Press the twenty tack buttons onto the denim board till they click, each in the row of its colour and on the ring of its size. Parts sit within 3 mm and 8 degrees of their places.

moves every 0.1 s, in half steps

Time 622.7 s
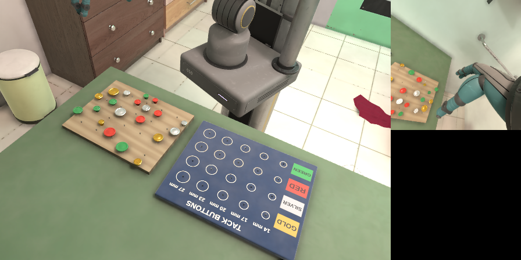C549 R464568386500600500425500434081t513490603i518589604m503590605e538537458

R498500500
B496502500
B484506500
B469511500
B456516500
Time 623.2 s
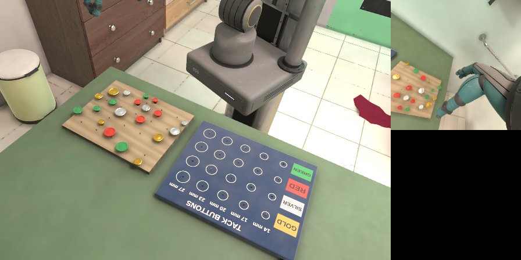C549 R472569389500600500425500434081t513490603i518589604m503590605e544537460

B448520500
B444521500
B447520500
B455517500
B468513500
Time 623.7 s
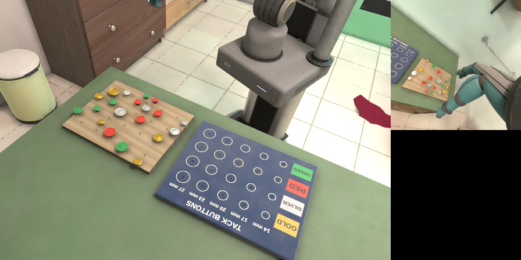C549 R498568399500600500425500434081t513490603i518589604m503590605e570537470

B483507500
hold
hold
hold
hold
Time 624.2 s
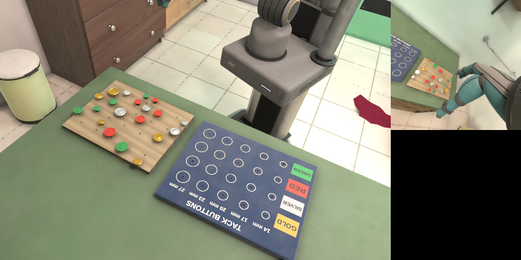C549 R500568400500600500425500434081t513490603i518589604m503590605e575537471

hold
hold
hold
hold
Ri501500500
Rm501500500
Ri502500500m502500500
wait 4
R496506500500504500500t500501500i500497501m500499500
R492514499500508500500t500506501i500491501m500493500
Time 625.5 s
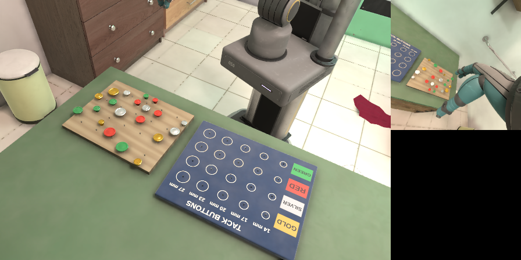C549 R500569400500600500424500435081t513491603i520587605m505589605e575537471

R486530497500516500500t500511501i500486501m500488500
R481544494500522500500t500515501i500488500m500488500
R473564491500526502500t500513500i500490500m500488500
R467582489500530502500t500512500i500489500m500488500
R461596488500532502500t500512500i500489500m500488500
